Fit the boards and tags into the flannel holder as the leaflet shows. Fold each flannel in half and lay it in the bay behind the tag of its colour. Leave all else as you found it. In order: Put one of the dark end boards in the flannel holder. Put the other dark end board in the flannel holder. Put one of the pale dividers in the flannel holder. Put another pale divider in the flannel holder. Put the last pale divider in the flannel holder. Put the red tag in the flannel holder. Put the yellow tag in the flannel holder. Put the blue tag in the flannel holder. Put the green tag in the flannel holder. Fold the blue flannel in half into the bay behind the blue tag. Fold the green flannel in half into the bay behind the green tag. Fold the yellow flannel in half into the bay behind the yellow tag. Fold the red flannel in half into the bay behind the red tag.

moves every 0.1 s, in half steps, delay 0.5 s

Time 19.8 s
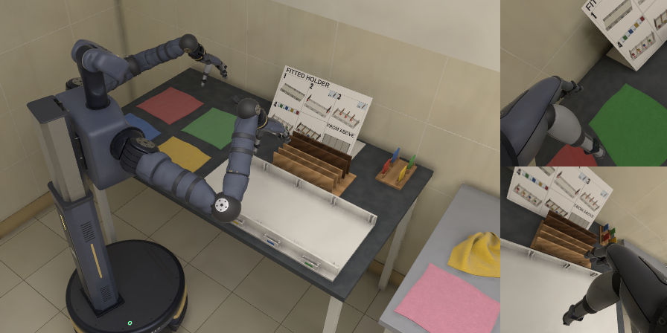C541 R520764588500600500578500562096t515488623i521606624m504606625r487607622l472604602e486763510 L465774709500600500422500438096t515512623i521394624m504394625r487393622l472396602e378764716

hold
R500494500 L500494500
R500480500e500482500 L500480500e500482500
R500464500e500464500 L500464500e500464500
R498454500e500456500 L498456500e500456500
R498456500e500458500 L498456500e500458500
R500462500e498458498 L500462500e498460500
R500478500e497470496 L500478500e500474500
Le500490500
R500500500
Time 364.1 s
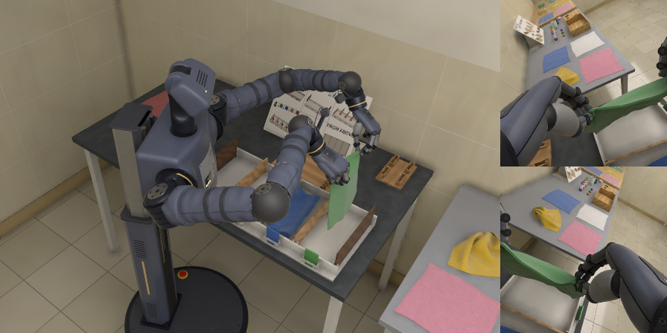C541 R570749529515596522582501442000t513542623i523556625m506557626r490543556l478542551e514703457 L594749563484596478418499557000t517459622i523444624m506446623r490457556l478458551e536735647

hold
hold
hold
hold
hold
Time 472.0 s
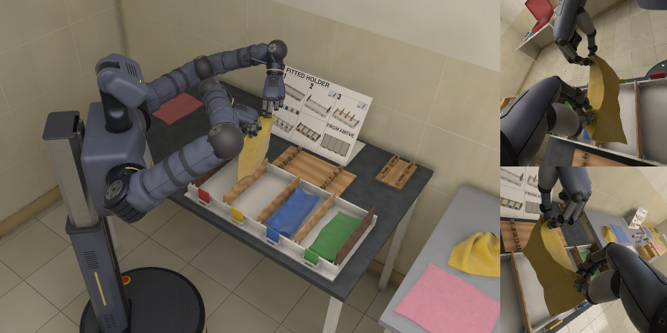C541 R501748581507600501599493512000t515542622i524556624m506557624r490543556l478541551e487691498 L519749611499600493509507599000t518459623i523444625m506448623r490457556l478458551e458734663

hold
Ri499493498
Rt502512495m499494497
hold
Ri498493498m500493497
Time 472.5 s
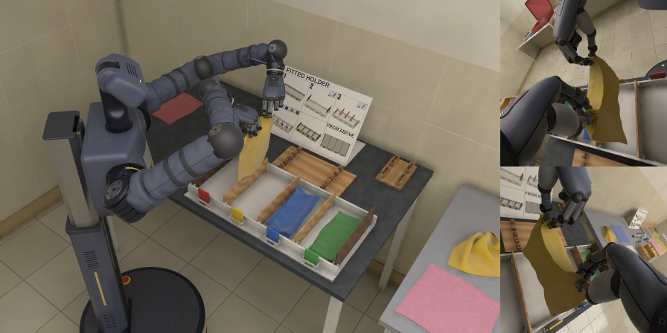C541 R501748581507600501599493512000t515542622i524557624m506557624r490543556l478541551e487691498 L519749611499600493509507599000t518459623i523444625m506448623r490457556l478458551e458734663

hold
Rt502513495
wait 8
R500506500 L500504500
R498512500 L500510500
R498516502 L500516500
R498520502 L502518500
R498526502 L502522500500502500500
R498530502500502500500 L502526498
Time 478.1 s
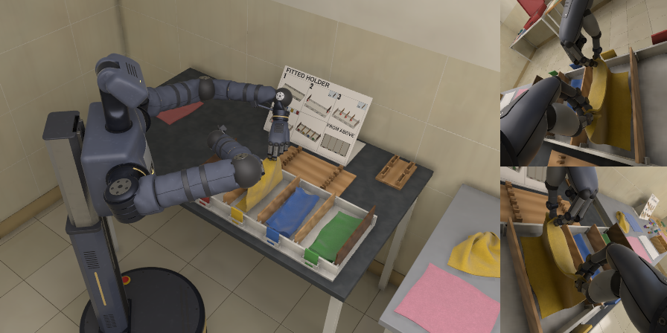C541 R507797578507600501599493510000t514542623i523556625m507557624r490543556l478541551e500721502 L527795606499600493511507599000t518459623i523444625m506448623r490457556l478458551e461755658

R513516492 L511518493502500500500
R509516493500500502500 L507516495
R507518495500500504500 L504518497504500499500
R504518497500502504500 L502520498
R502516498499502506500 L500520500504500499500
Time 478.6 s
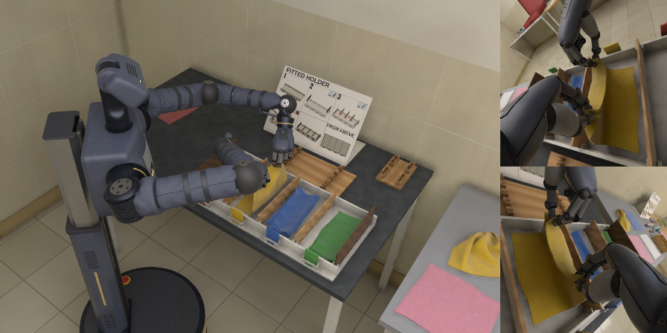C541 R512802574507600501599493510000t514542623i523556625m507557624r490543556l478541551e501724499 L531800603499600493511507599000t518459623i523444625m506448623r490457556l478458551e464757654

R500516500499500506500 L498518502506500499500
R498514500500500504500 L496518503506500499500
R496514501500500504500 L496518503506500501500
R494514503499500506500 L496516503506500501500
R494514503499500506500 L494516503504500499500
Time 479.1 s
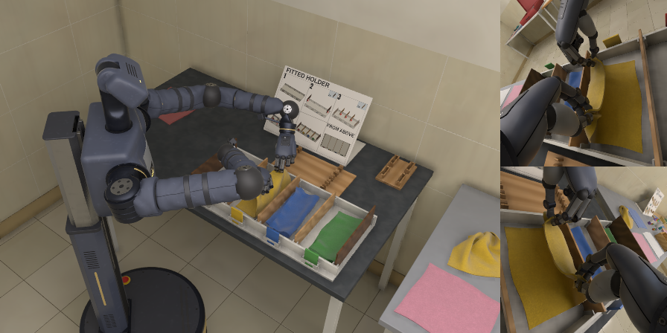C541 R514807573504600500599496509000t515542623i523556625m507557624r490543556l478541551e502727498 L533806602500600496511505599000t518459623i523444625m506448623r490457556l478458551e465758652

R494512503 L494514503504500499500
R496508503500500502500 L495510505
R498504502
hold
hold
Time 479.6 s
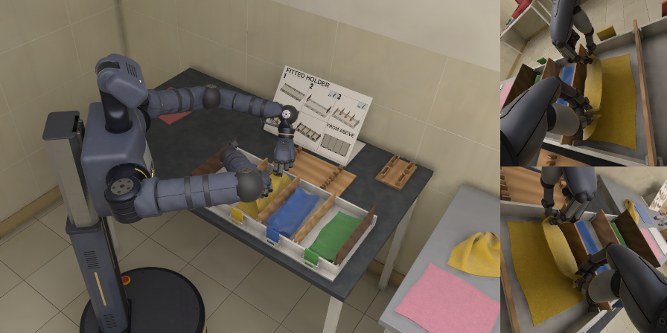C541 R513811573499600500600501509000t515542623i523556625m507557624r490543556l478541551e502730498 L532811603500600501511499599000t518459623i523444625m506448623r490457556l478458551e465759652

hold
hold
hold
hold
R496502501500500502500 L496502500502500500500
R492504503 L492504501
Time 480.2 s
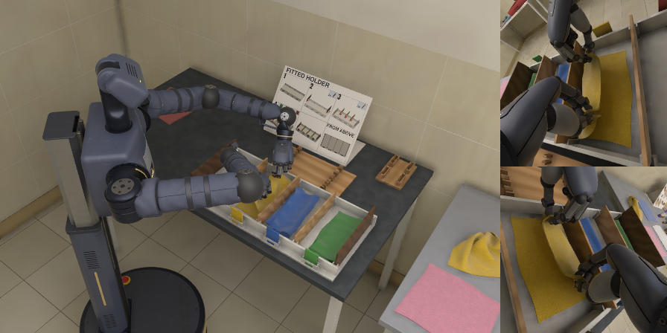C541 R512813574498600500600502509000t514542623i523556625m507557624r490543556l478541551e502731499 L531812604500600503511497599000t518459623i523444625m506448623r490457556l478458551e464760653

R489504505500500502500 L491506505502500500500
R489504507 L491506505
R489506507500500502500 L489506505502500500500
R489506505 L489506505
R487504504502498502500 L489506505502500498500
R487504506 L490506503
R491504505500500502500 L492506503502500500500
R494504503 L494506503
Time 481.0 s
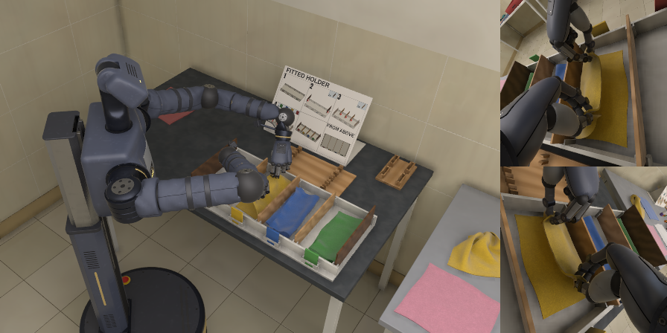C541 R510814575496600499599504509000t514542623i523556625m507557624r490543556l478541551e502732501 L529814605500600504511496599000t518459623i523444625m506448623r490457556l478458551e462760655

R496502501500500502500
hold
hold
hold
hold
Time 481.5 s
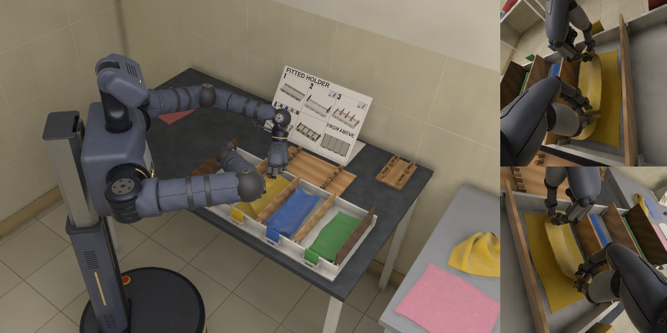C541 R507816576494600500599506510000t515542623i523556625m507557624r490543556l478541551e502733502 L527815606501600506511494599000t518459623i523444625m506448623r490457556l478458551e460761656

R502500500t502512496m499494498 Lt499488495i499507497m500502499l500500501
Rt501503499i500499499m499498499r500499502l500499501 L500498498t498496498i499502499m500498501r500501502
R500498498500500498500t501493501i500505500m500504501r500499505l501498506 L502496498t497507501i500495500m500491502r500502505l501502504
R496494498t501491502m500505501r500498506l501498507 L502494502498500500500t497508501m500491502r500502509l501503507
R494492497500500498500t500486502i500509501m500509501 L501494506t498514502i500490501m500489502
R494494497500500496500t500493501i500504501m500504501r500500502l500500503 L501494508498500500500t499507501i500495501m500495501
R495494495t500493500i500506500m500506500r500500502 L501494506496500500500t500507500i500494500m500494500l500500502
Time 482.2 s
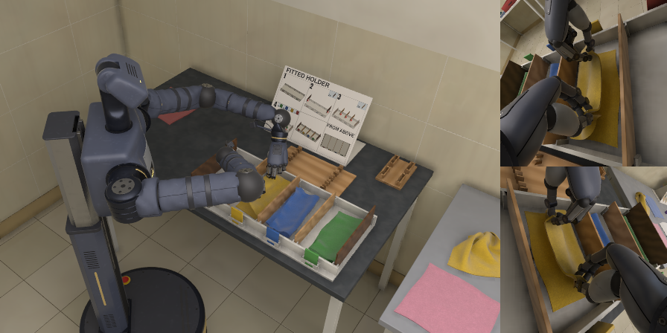C541 R507816577494600500599506510000t514542623i523556625m507557624r490543556l478541551e502733502 L526816606501600506511494599000t518459623i524444625m506448623r490457556l478458551e460761657

R495494495500500498500r500500502 L501494504r500500501
L500496502498500502500
Rr500499501 Le502492500
Rr500499501 L500500500500500500500
hold
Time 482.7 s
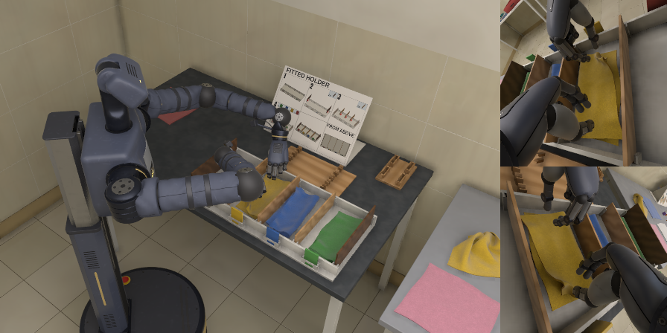C541 R506815576496600500599504510021t515529625i524565626m506565626r490541563l479539558e502732502 L527815607501600505511495599021t515471625i523435626m506435626r490460565l479461558e460761657

R500502500500500498500t500497500i500503500m500502500r500500501
R500508502500498498500
R500514504500496498500m500502500
R501522506500494496500
R503526506500494496500
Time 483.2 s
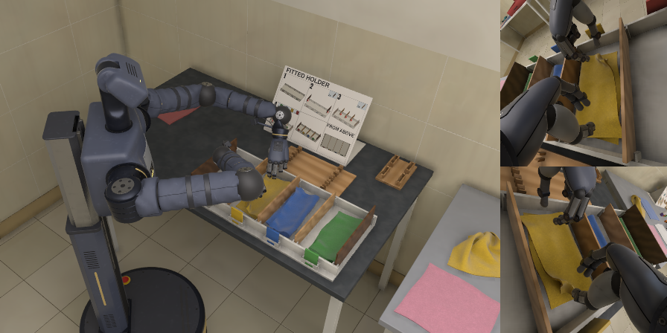C541 R505814576497600500599503510028t515526625i523568625m506569625r490540565l479539559e502732502 L527814608500600503511497599028t515475624i524432625m506432625r490460566l479461560e460760657

R503526504500494496500
R501522504500494498500
R500518502
R500512502500498498500
R502512502
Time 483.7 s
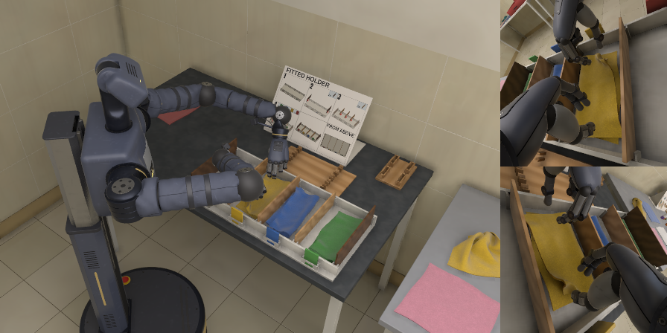C541 R506817576499600500599501513033t515523625i523571625m506571625r490540566l479539559e502733503 L527814608500600503511497599028t515475624i524432625m506432625r490460566l479461560e460760657

R502512500
R500512498
R500512498
R500512500
R500510500
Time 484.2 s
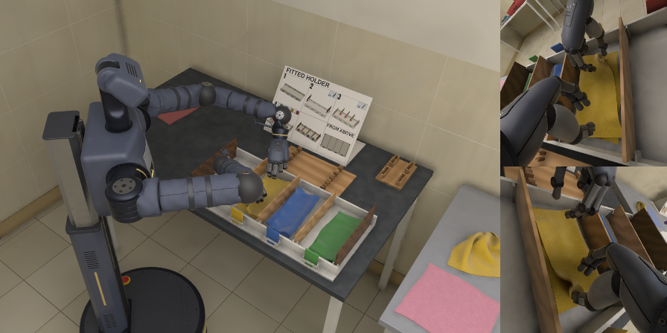C541 R506823578501600500599499517033t515523625i523571625m506571625r490540566l479539559e502737505 L527814608500600503511497599028t515475624i524432625m506432625r490460566l479461560e460760657

R502510500
R502510500
R500508500
hold
hold
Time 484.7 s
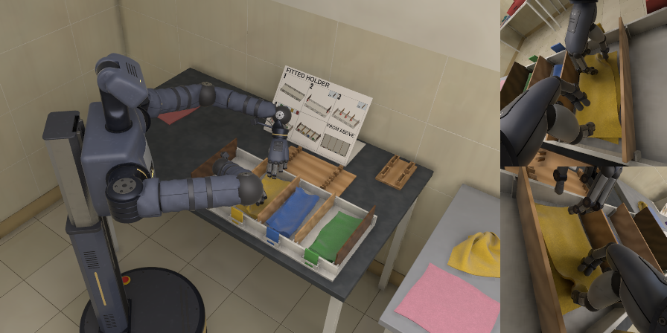C541 R506826578501600500599499517033t515523625i523571625m506571625r490540566l479539559e501740505 L527814608500600503511497599028t515475624i524432625m506432625r490460566l479461560e460760657

Rt501498500i501503501m500503501
R496506500t501496500i501506501m500506501
hold
R496508500t500494500i500507500m501507500
R496508498t500494500i500507500m501507500
R494506497t500494500i500508500m501507500
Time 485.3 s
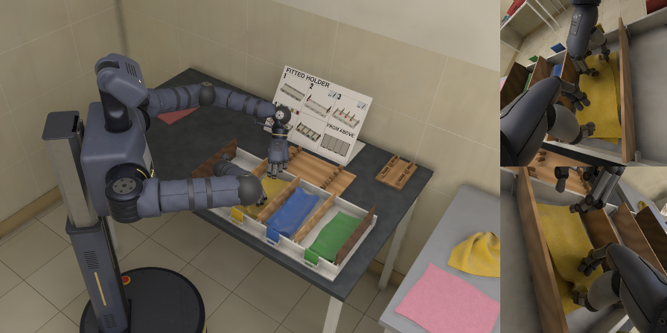C541 R507827578501600500599499517034t515522624i523570625m506571625r490540566l479539559e501740505 L527814608500600503511497599028t515475624i524432625m506432625r490460566l479461560e460760657

R496506498t500494500i500507500m500506501
R496506498t500493500i500507500m500507501
R496506498i500506500
R496506498t500494500i500507500m500507501
R496506500t500495500
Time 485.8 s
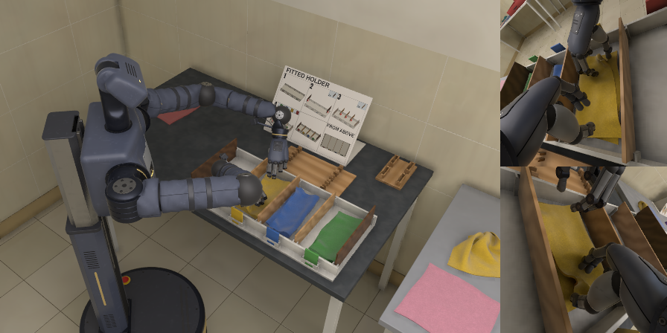C541 R505827577502600501599498517046t515516624i524577625m507578625r490540566l479539559e501740505 L527814608500600503511497599028t515475624i524432625m506432625r490460566l479461560e460760657

R496506500t500494500i501506500m499507501
R496506498
R496506498t500497500
Rt500506500i500497500m500499500
Rt501515499i499492500m500493499r500500497l500500498
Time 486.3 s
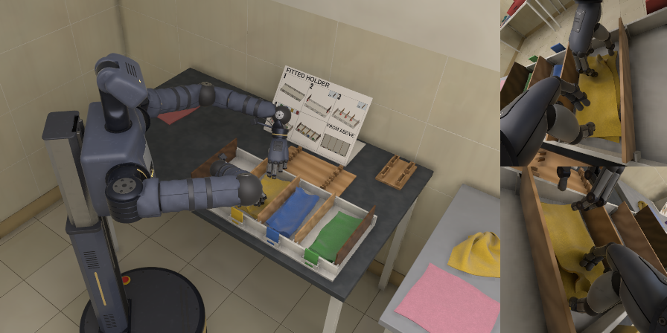C541 R504827577502600501599498517058t515511624i523584625m507583625r490540566l479539559e501740506 L527814608500600503511497599028t515475624i524432625m506432625r490460566l479461560e460760657

Rt501521498i499489500m500490499l501500497
Rt501517498i499490500m500490499r500500497
Rt500508500i500492500m500493500r500500497l501501498
Rt500501500i500494499m500495500l501500498
Rt499498501i500495500r500500497l500500498
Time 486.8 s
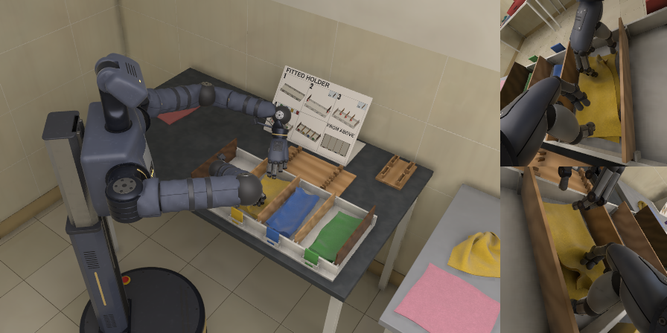C541 R504827577502600501599498517057t515513624i524585625m506585625r490540565l479539559e501740506 L527814608500600503511497599028t515475624i524432625m506432625r490460566l479461560e460760657

Rt499497501m500497501l500500498
Rr500501498
Ri500497500l500501500
Rm500498500r500501501
Rl500500502
R496504498t500499500m500499500r500500502
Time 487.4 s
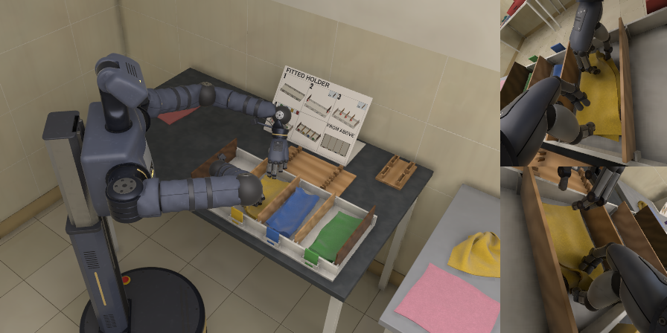C541 R504827577502600501599498517032t516527623i523575625m506574624r490540561l479540555e501740506 L527814608500600503511497599028t515475624i524432625m506432625r490460566l479461560e460760657

Rr500500502l501499502
R496502500r500500502
Rt500499500r500500502l500500502
R498500498
R498498498l500500501
R500496500r500499501
R500492500
R500488500l500500501
R500484500
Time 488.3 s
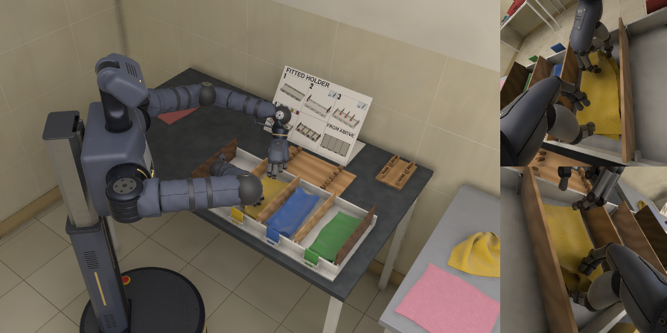C541 R504827577502600501599498517033t515524624i523572625m506572625r490541563l479540557e501740506 L527814608500600503511497599028t515475624i524432625m506432625r490460566l479461560e460760657

R500480500t500493500i501505500m500506500r500500502l500500501
R500480500t500487500i501512500m500512500
R500484500l501500501
R500488500
hold
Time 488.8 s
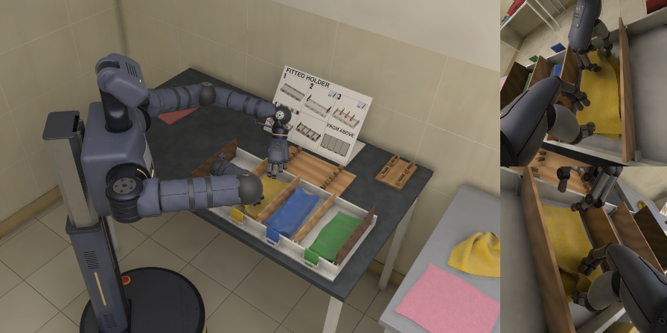C541 R504825577501600500599499517033t515523624i523572625m506571625r490540564l478540558e501738505 L527814608500600503511497599028t515475624i524432625m506432625r490460566l479461560e460760657

hold
hold
hold
R504498500500500498500t500497500i500503500m500503500 L500506500
R510498499500500496500t500496500m500504500 L500514500
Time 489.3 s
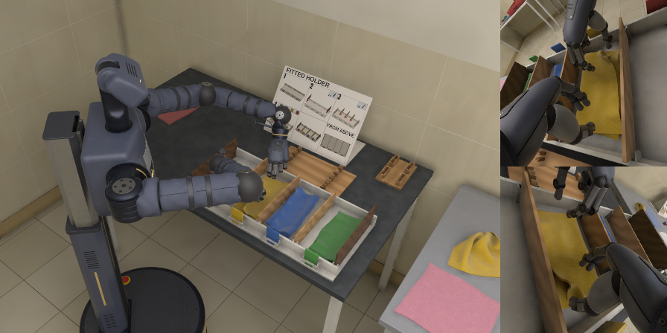C541 R504821577501600500599499517057t515511624i524583625m506583625r490540566l479540559e502736504 L527814608500600503511497599028t515475624i524432625m506432625r490460566l479461560e460760657

R512498500501500494500t500494500i500506500m500506500 L500518500
R512500500501500494500t500497500i500503500m500503500 L500522500
R512500501501500494500t500494500i500506500m500506500 L498524500
R512500501501500494500t500497500i500503500m500503500 L498524500
R512500500501500494500t500493500i499506500m500506500 L500520500
R512500500 L500518500
R508506499502500498500i500503500 L500514498
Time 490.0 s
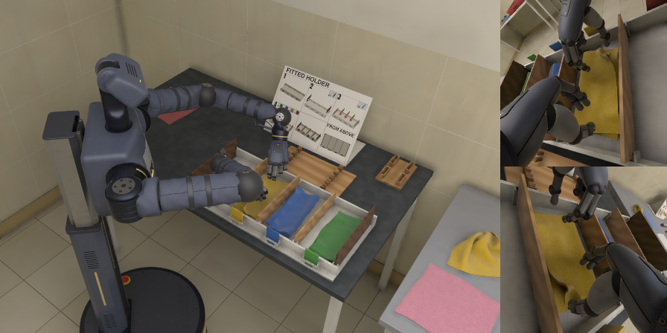C541 R506820577504600501598496517068t515506624i524588625m506588625r490540566l479540559e501736504 L527817608500600503511497599028t515475624i524432625m506432625r490460566l479461560e460761656

R504510500 L500512498
R500512500500500498500 L500510500
R500512502 L500508500
R500512500 L500508500
R500512500 L500510500
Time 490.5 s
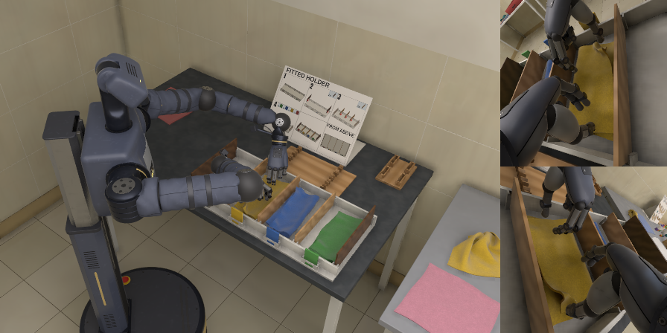C541 R509820577509600501598491517083t515498624i523595625m506595625r490540566l479540559e501736504 L527823608500600503511497599028t515475624i524432625m506432625r490460566l479461560e460764655

R502512500 L500510500
R502512500 L500510500
R500512500 L500510500
R500510500 L500510500
hold
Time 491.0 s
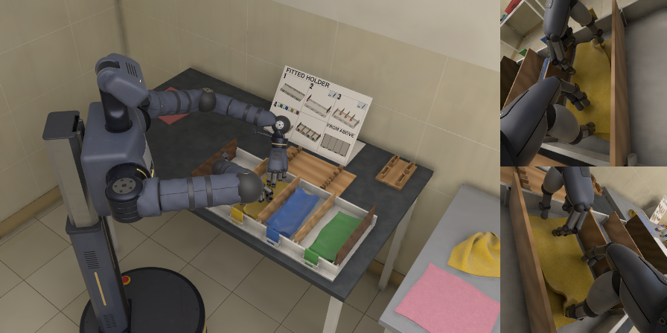C541 R510824578510600502598490517084t515497624i524596625m506596625r490540566l479540559e501738505 L527825608500600503511497599028t515475624i524432625m506432625r490460566l479461560e460765655

Li500499501
L500508502
Lm500499501
R500506500t501501501 Li501498501
R500506498 Lt500499501m501498502
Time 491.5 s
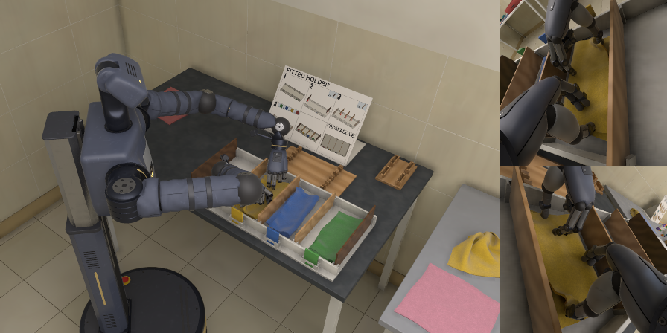C541 R510826578510600502598490517083t515497624i524596625m506596625r490540566l479540559e501740506 L527827607500600503511497599028t515475624i523432625m506432625r490460566l479461560e460766654

R498508498 Lm501498501
R496508498 Li500497500
R495508495
R495508495t500499500 Lm500497501
R493508495t500497499 Lt500500499i500497501
R493508495
R493508493t500495499
R493508493t499495499
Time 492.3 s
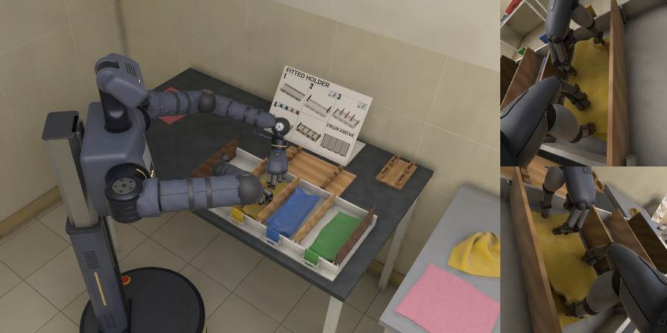C541 R509826577509600502598491517081t515500625i524596625m506596625r490540566l479540559e501740505 L527827607501600502511497599027t515475625i524433625m507432625r490460566l479461560e460766654

R495508495t499494499 Lm500498501
R495508495 Li501497500
R493508495t498493499
R491508493t497492499
R491508493 Li500497501
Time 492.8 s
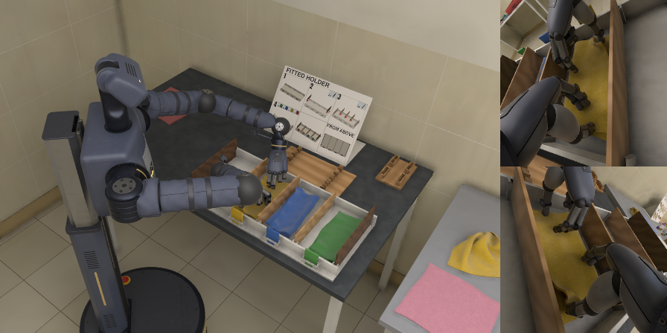C541 R508826576509600502598491517080t516501625i524596625m506596625r490540566l479540559e501740505 L527827608501600502511497599028t515474624i524432625m507432625r490460566l479461560e460766654

R493508493t497492498
R493510493t496491498 Lt500502501
Lm499497501
hold
Rt495491498 Li500499500
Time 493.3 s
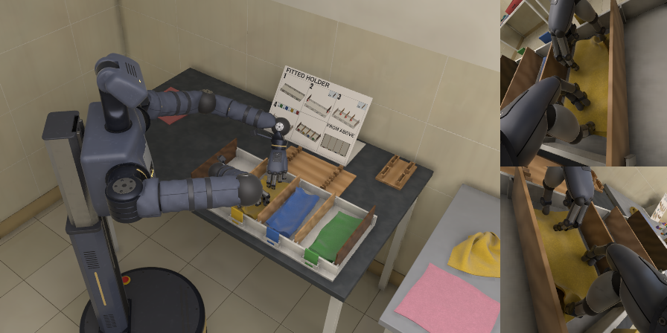C541 R507826576509600502598490516081t517500625i524596625m506596625r490540566l479540559e501740505 L527827607500600502511498599027t515474624i524431625m506432625r490460566l479461560e460766654

Rt495490498 Lm500498501
R496508498 Lt500502500
R494508497t495491497 Li500500501
R492508497t495492497
R492508499 Lm501498501
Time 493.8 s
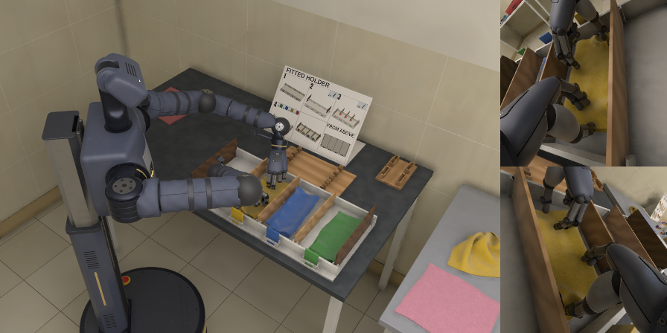C541 R506826575509600502598490516082t517499625i524596625m506596625r490540566l479540559e501740505 L527827607500600502511498599029t515474625i524430625m506431625r490460566l479461560e460766654

R494506499t498496499 Li499500500
R492504499t499497499
R492506499t500497500 Lt499501500
R492506499t500497500
R492506499t501498500 Lt499500500
Rt502498499 Li500501499m500499500
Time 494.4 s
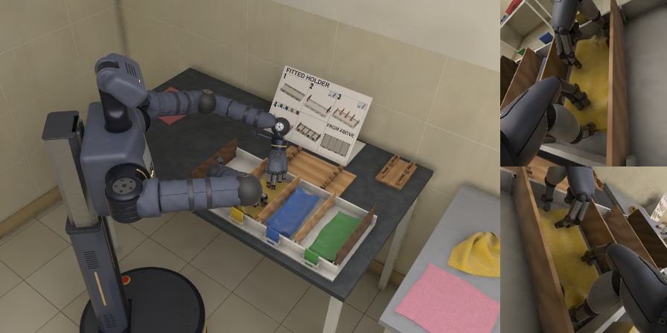C541 R505827575509600502598490517087t512494623i524596625m506596625r490540566l479540559e501741505 L527827607500600502511498599029t515475625i524431626m506431625r490460566l479461560e460766654

R496506500t502497499
Rt503497500
hold
Rt503498500 Lm500499501
R500502500t503498500 L502504502
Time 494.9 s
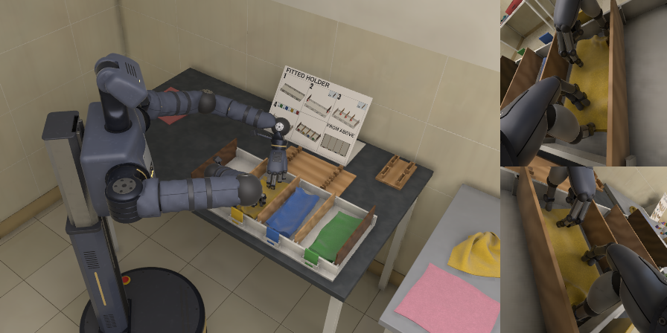C541 R503827575509600502598490517084t512497624i524596625m506596625r490540566l479540559e501741506 L527827607500600502511498599029t515475624i523431626m507431626r490460566l479461560e460766654

R502498500t503498500 L502502502
R504494502 L502498502
R504490500 L500494502t500499500
R504484500t499500500 L500490502i500501501
R506480501t499501500 L500484502
R508476503 L500478500m500501500
